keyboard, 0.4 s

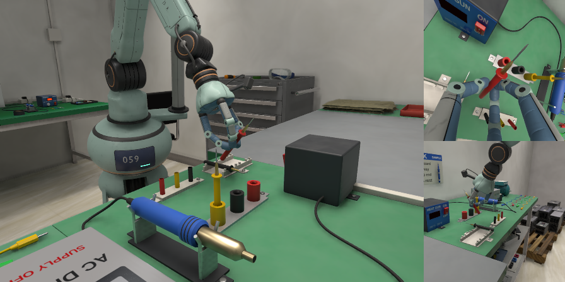R 38 181 647, 32 85 -42, -68 -10 -73, 6, tips 0 -18 146, 6 3 145, -6 4 145. Base. Camera 288, -1 26 97, 100 3 0

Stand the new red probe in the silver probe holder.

> d3 r11 s38 k8 q2 l13 x6
